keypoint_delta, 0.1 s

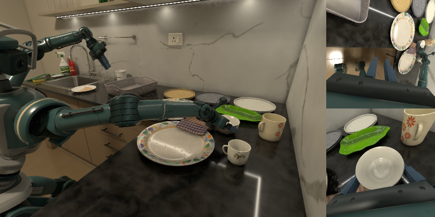R 280 388 687, 68 59 44, 54 1 -84, 105. L -332 161 1003, 49 86 -13, 68 -47 -57, 20. Camera 424, -1 40 92, 100 2 0

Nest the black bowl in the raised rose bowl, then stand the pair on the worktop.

R500500501502501496497500503 L500500500500500500500500500
